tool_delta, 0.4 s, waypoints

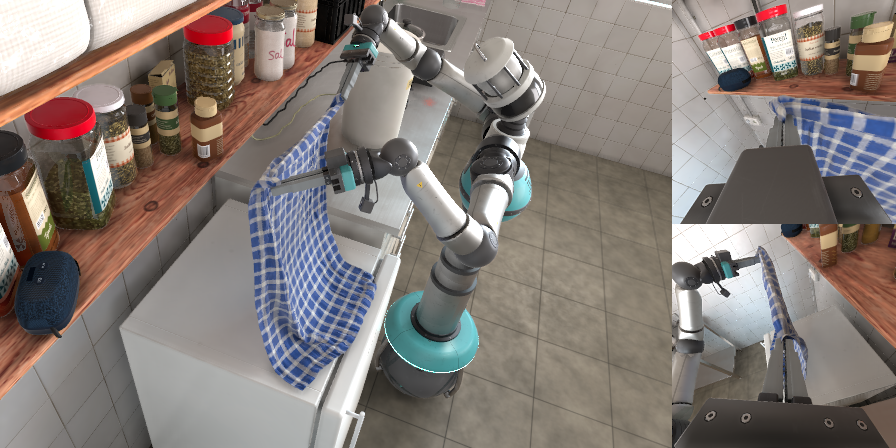R 86 593 1106, -29 51 -81, -74 41 53, 2. L -37 592 729, -94 30 -16, -12 16 98, 3. Camera 1926, 8 67 74, 99 -12 0

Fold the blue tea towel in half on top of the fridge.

R502525505498502501498 L498512523499501501497
